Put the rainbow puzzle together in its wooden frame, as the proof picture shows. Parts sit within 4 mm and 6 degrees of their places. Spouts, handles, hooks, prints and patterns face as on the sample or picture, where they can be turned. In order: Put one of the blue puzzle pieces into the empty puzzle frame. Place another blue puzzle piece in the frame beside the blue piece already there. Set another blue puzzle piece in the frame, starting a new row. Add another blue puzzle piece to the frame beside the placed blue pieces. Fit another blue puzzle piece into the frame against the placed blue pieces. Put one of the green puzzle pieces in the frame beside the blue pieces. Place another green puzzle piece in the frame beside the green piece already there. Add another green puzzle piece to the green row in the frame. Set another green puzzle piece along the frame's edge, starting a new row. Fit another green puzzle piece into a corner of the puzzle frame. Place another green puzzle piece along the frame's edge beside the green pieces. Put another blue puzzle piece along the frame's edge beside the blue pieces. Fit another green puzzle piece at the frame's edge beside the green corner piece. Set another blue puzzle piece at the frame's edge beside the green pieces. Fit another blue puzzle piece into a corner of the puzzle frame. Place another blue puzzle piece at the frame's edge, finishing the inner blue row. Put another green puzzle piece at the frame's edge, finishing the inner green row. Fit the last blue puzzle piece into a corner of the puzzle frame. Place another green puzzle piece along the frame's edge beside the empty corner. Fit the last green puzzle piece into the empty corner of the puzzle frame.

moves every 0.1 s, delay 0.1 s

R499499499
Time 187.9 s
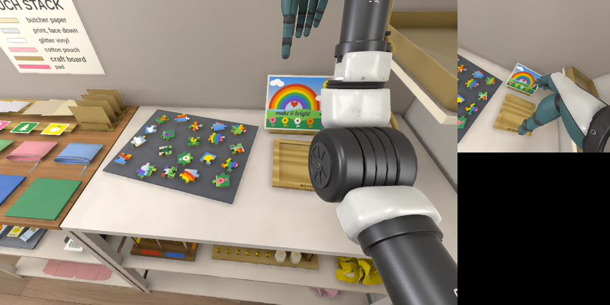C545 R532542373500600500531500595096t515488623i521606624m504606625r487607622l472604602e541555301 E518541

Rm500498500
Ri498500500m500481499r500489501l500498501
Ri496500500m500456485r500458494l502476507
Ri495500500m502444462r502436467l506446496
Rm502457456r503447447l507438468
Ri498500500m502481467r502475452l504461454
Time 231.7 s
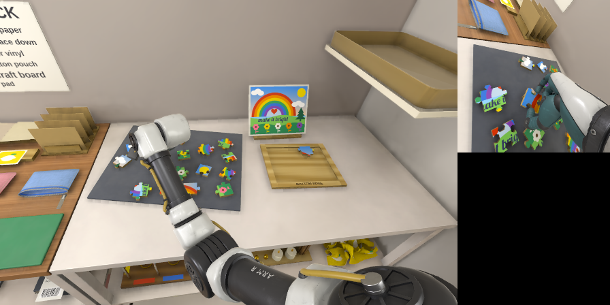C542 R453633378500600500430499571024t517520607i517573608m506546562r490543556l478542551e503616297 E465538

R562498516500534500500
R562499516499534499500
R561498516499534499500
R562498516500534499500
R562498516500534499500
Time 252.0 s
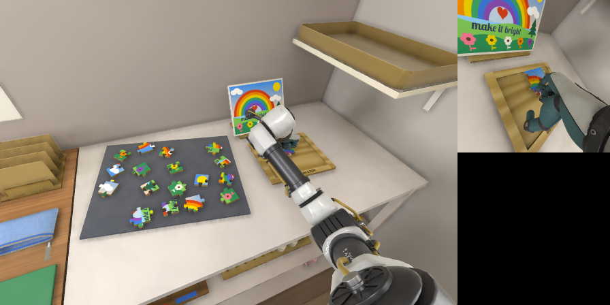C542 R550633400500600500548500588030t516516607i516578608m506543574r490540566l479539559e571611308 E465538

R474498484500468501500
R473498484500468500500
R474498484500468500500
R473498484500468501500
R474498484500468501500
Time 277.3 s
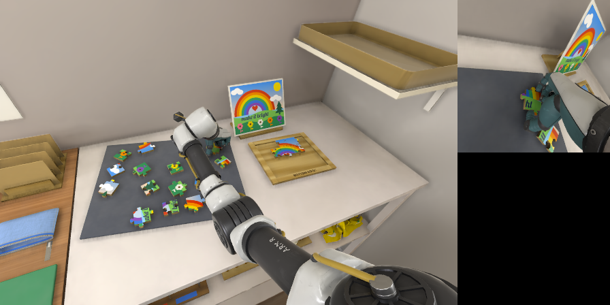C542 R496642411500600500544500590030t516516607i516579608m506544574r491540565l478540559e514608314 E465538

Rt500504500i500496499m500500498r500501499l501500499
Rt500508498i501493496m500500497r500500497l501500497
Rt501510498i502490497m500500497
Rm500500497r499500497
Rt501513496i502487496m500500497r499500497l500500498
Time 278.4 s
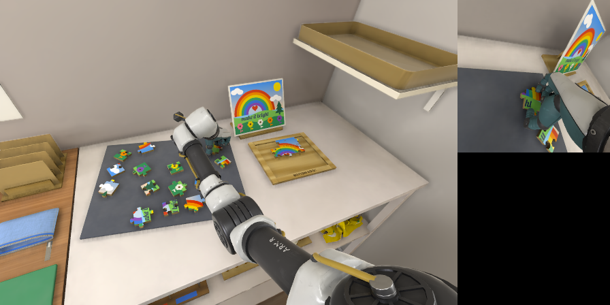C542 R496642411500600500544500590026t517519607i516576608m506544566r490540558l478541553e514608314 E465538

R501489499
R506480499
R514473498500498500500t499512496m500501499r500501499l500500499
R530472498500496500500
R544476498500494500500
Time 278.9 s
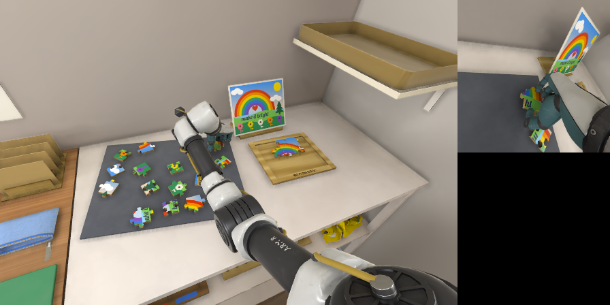C542 R499635411500600500543500590026t517519607i516576608m506544563r490541557l478542551e518608316 E465538

R556482501500492500500r500502499
R560489504500491500500
R563495507500490500500
R564499510500489500500
R565501514500488500500
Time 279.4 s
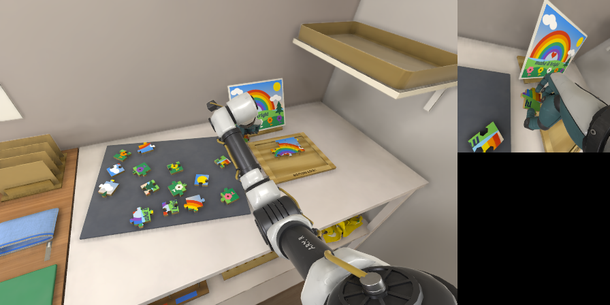C542 R527629413500600500529500596025t516520607i516575608m506545563r490543556l478541551e546610318 E465538

R565502517500488500500
R565503518500488500500
R565504519500487501500
R560504518501488501500
R552503516501489500500
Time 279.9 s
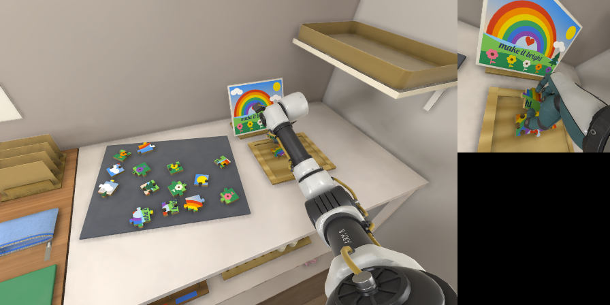C542 R559632423500600499508501600025t516520607i516575608m506545563r490543556l478541551e569598320 E465538

R539504512501492500500
R527504508501494500500
R515503503
hold
hold
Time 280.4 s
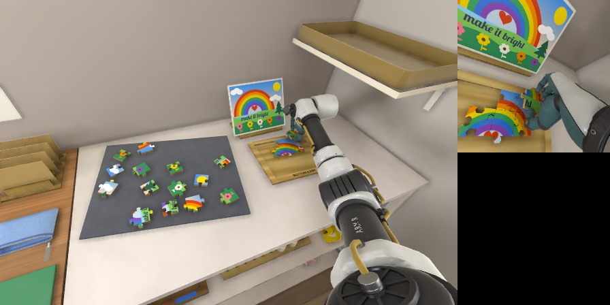C542 R574635428500600500497500600025t516520607i516575608m506545563r490543556l478541551e570593323 E465538

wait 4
R499497498
hold
hold
hold
B499500500
B491504500
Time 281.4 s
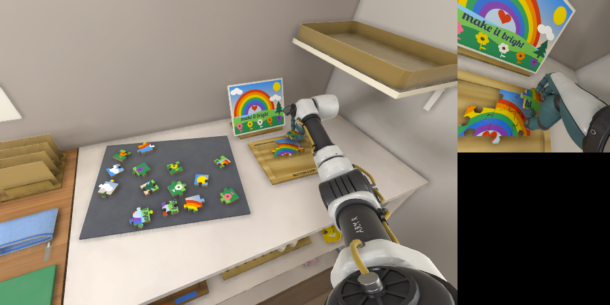C542 R574635428500600500497500600025t516520607i516575608m506545563r490543556l478541551e570593323 E465538

B477510500
B464517500
B457519499
B460518499
B470513499
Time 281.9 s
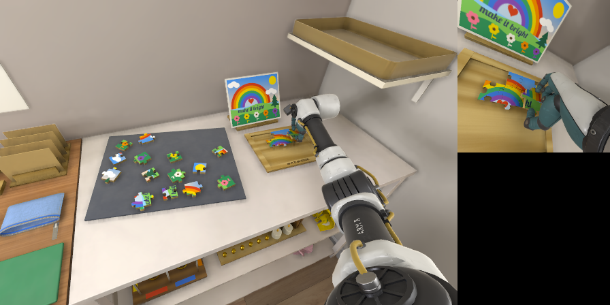C542 R575633428500600501497499600025t516520607i516575608m506545563r490543556l478541551e571593325 E465538

B486506500
hold
hold
hold
hold
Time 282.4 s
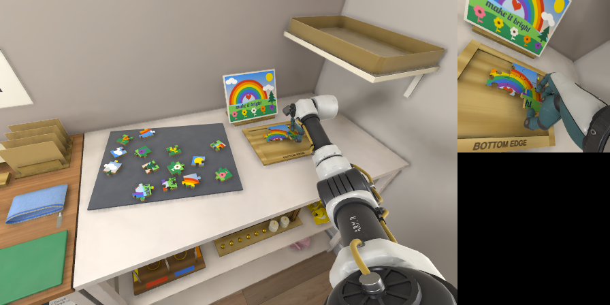C542 R574636428500600500497500600025t516520607i516575608m506545563r490543556l478541551e569592323 E465538

hold
hold
hold
hold
hold
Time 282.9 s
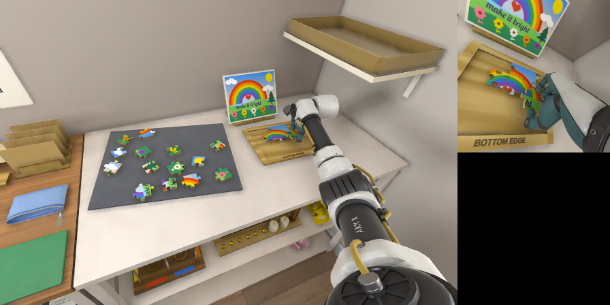C542 R574635428500600500497500600025t516520607i516575608m506545563r490543556l478541551e570593323 E465538

hold
R502504497
R505511496
R504510496
hold
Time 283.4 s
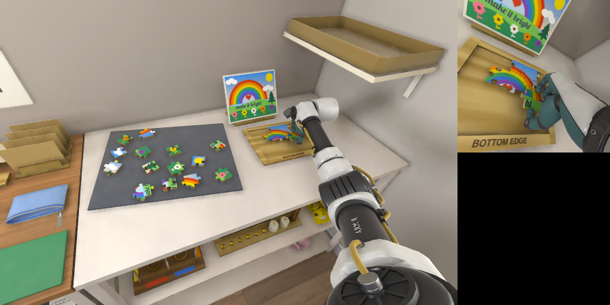C542 R576638428500600500497500600025t516520607i516575608m506545563r490543556l478541551e570593323 E465538

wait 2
R500498498
R500498498500500499500
R498499499500499495500
R497500499500498492500
R498502498500498493500
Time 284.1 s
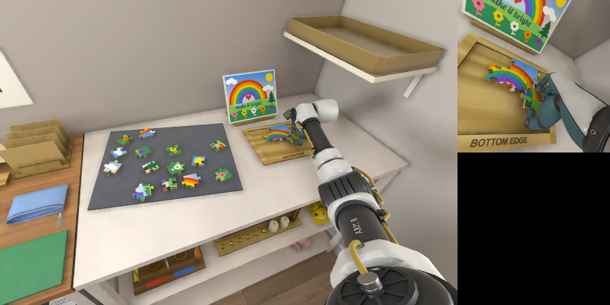C542 R575639428504600500496500600025t516520607i516575608m506545563r490543556l478541551e568594323 E465538

R500501498
R500502498
R499501498
R499501498501499500500
R499500498
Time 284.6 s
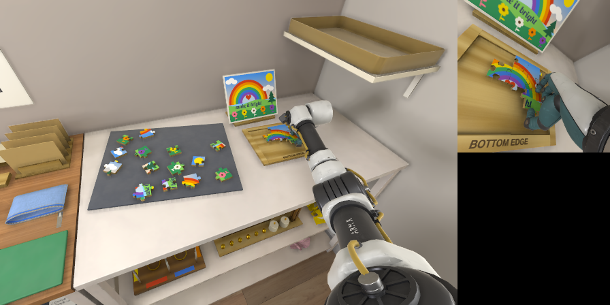C542 R575640428508600500495500600025t516520607i516575608m506545563r490543556l478541551e567595323 E465538

hold
hold
R499497498t500509497i502490496
Rt500503499i501496499
Rt499499500i500501500
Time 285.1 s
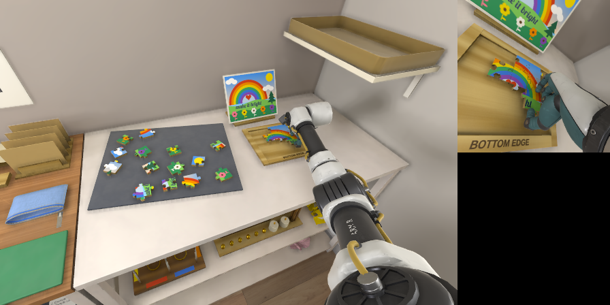C542 R575641428508600501494500600025t516520607i516575608m506545563r490543556l478541551e567595323 E465538

Rt499497501i499503500
Ri499504500
Rt500497501m500499503r500498502l500499502
Ri500501500m500499507r500499504l500499503
R499494498500499501500t500499499m500498507r500498507l501497504
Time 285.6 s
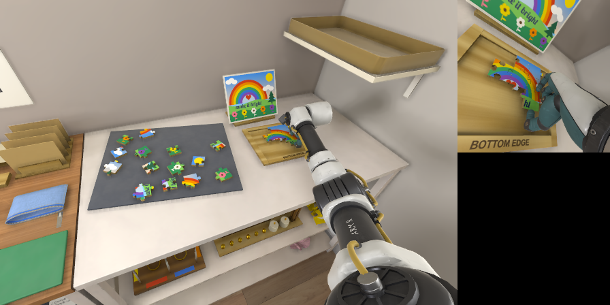C542 R575641428508600501494500600030t515517608i516579608m506544563r490543556l478541551e567595323 E465538

R499489497500499502500i500499499m500500506l501499505
R494483494500497503500m500500505
R484480489500492504500r500500502l501500503
R469480482499485505500r500500502l500500502
R456485475499479504500l500500502
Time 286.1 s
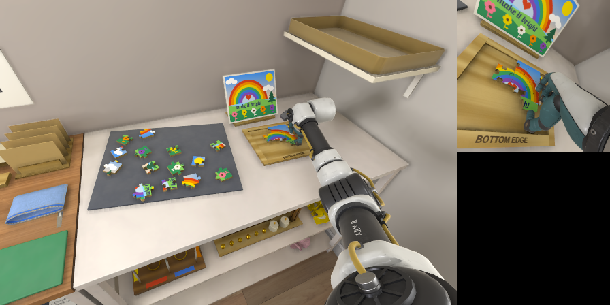C542 R572636426505600501489500599030t515516607i516578607m506543573r490541563l479539557e571595321 E465538

R446491470499475503500r500500502
R440496468499473502500r500499501
R438497467499471502500r500499501
R437499467499471501500
R437498467500471501500
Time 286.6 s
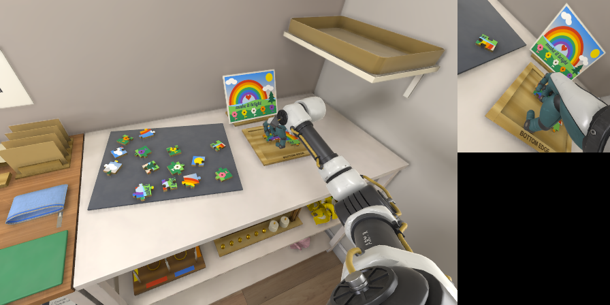C542 R547632413500600500450500587030t515516607i516578607m506543574r490540566l478539559e578597316 E465538

R436499467500471501500
R437498467500471500500
R439498468499471500500
R439497468499471500500
R438497468500471501500
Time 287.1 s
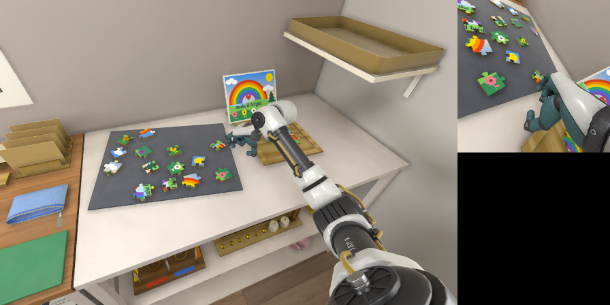C542 R513633396500600500412500548030t515516607i516578607m506543574r490540566l478539559e562608316 E465538

R438498467500472501500
R438498467500472500500
R439498468500472500500
R438498468500471500500
R443501470499473500500
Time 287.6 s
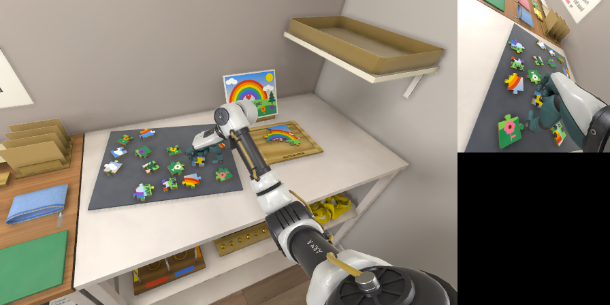C542 R483633380500600501400500501030t515516607i516578607m506543574r490540566l478539559e534613315 E465538

R448504472500476500500
R458508477500481500500
R471512483500487500500
R484511490500492500500
R494506495
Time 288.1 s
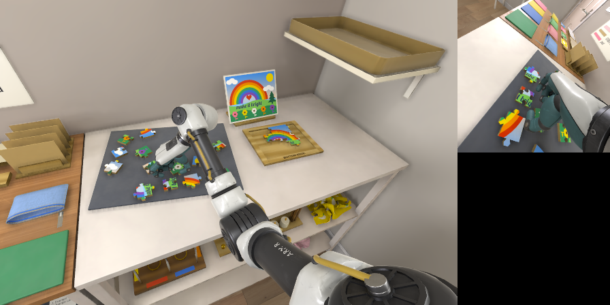C542 R463636370500600500405500469030t515516607i516578607m506543574r490540566l478539559e517612312 E465538

hold
R500498499
hold
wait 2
R500499499
R501499500
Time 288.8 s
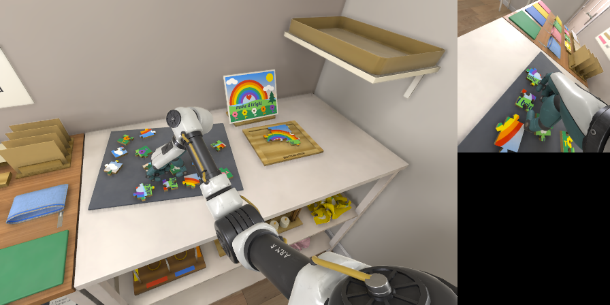C542 R462638369500600500406500467030t515516607i516578607m506543574r490540566l478539559e515612311 E465538

hold
hold
hold
R499504498
R499510498
R500512498
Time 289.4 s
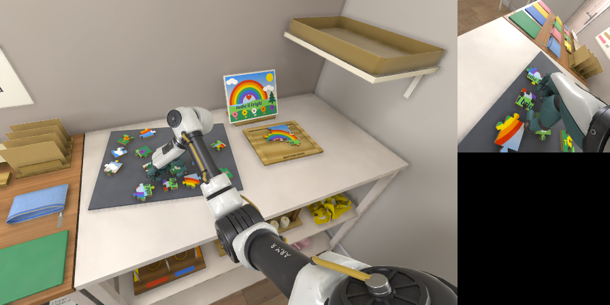C542 R462638369500600500406500467030t515516607i516578607m506543574r490540566l478539559e515612311 E465538

R500507499
R500503499
hold
hold
Rt501505499i501494500
Rt502512499i501488500
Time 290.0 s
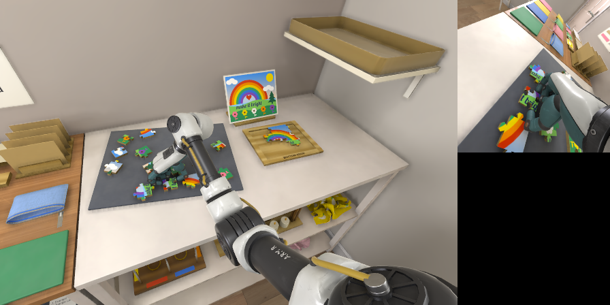C542 R462643369500600500406500467030t515516607i516578607m506543574r490540566l478539559e516613311 E465538

hold
Rt500501499i500499499
Rt500503499i501498498m500500498r500500498l501500498
Ri501497498m500500497r500500497
Rt500504499m500500497l500500497
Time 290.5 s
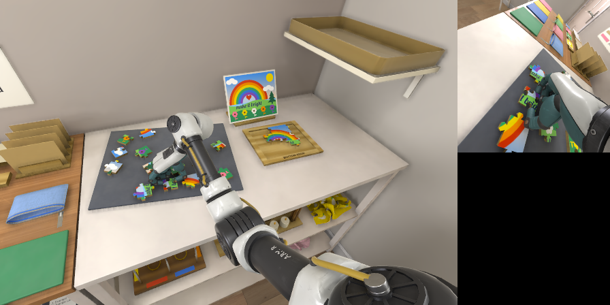C542 R462643369500600500406500467023t516520606i517573607m506543573r490540565l479539558e515613311 E465538

Rt500504499i500496499m500500497r500501498
hold
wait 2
R500494498
R501489499
R505481502500502500500
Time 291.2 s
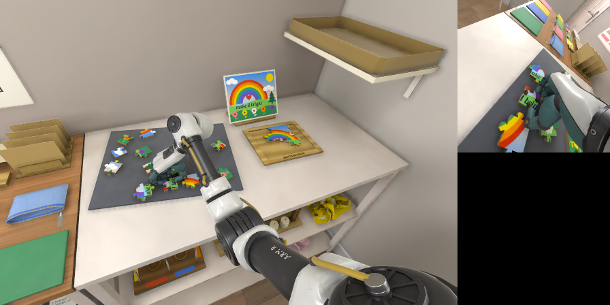C542 R462642369500600500406500467023t516520606i517573607m506543569r490541562l478539556e516612311 E465538

R512476506500506500500t500505499i501495499r499500499l501501499
R527477513500512500500
R542483520500518500500t500507498i501493498m500501499r500501498
R553490527500522500500
R557495529500524500500t501508498i501492497m500501498r500501498l500500499
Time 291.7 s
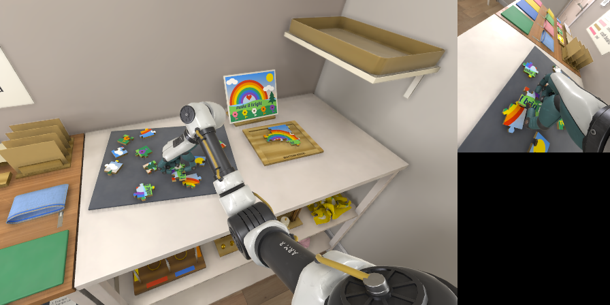C542 R472633374500600500402500481023t516520607i517573608m506544569r490541561l479540555e525612314 E465538

R559498530500525500500
R559499529500525500500t501510498i502491497m500500498r500500498l500500498
R559498530500525500500
R559498530500526500500t500511497i501489497m500500498r500501498l500501498
R560498530500526500500
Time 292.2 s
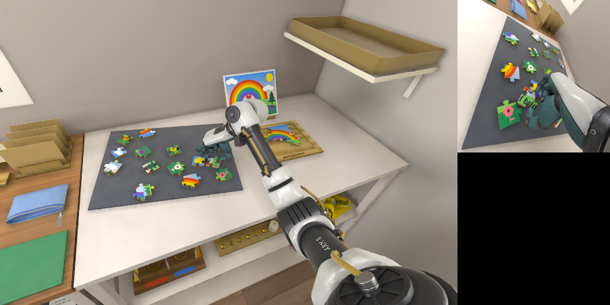C542 R500633389500600500402500522023t517521607i517573608m506544566r490542559l479540553e552610317 E465538

R559499530501525500500t500512496i501488496m500500498
R559498530501525500500t501513496i502487495m500500498r500500499l500500499
R559498530501525500500
R559498529500525499500
R559499530500525499500
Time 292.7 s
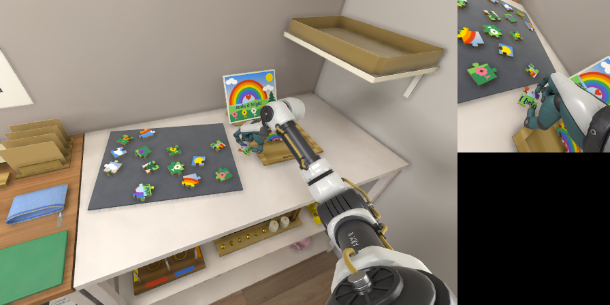C542 R529633405499600500421500561023t516521607i516573608m506544564r490542557l478541552e572601317 E465538

R559499530500526499500m500501499r499501499l500501499
R558499529501525500500
R552502526501522499500
R544507522501519499500
R531512515500514499500
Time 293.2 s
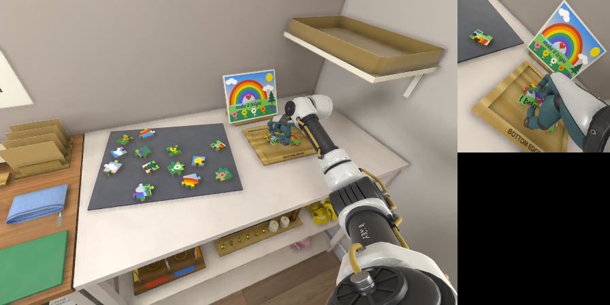C542 R557633420499600500453500588024t517521607i516573608m506545563r489543556l478542551e575594320 E465538

R520514509500509499500
R508510503501504499500
R502503500
hold
R499498498500500500500
